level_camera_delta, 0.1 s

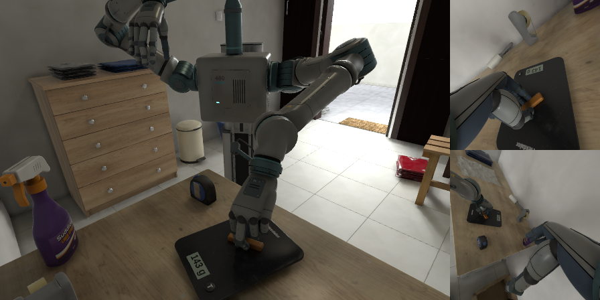R -174 74 722, 0 100 0, -15 0 -99, 93, tips 15 -10 122, 21 103 119, 4 105 123, -13 105 119, -28 101 98. L 23 396 412, -1 100 -2, 50 2 87, 14, tips 16 -33 121, 23 -62 123, 7 -61 122, -8 -29 64, -17 -31 57. Camera 429, -2 43 90, 100 4 0

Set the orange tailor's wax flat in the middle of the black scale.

R500500500 L500501500500500500487t500495499i500503499m499504499r500500498l501500502
